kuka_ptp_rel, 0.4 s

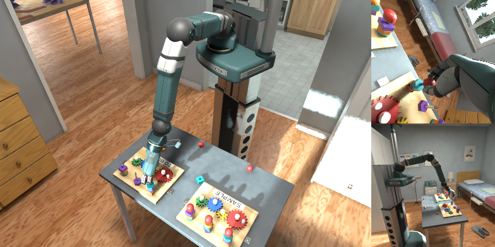R joints -23 69 91 -18 -19, 615 235 122, 12 -16 -98, 79 61 0, 22, tips 16 25 124, 21 62 125, 4 61 126. Torso joints 859. Base. Camera 852 863 1020, -42 -61 -67, -82 57 -2

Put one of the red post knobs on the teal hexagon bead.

PTP_REL {A1 -0.05, A2 0.62, A3 -0.63, A4 0.03, A5 0.04}
GRIP(7.0)
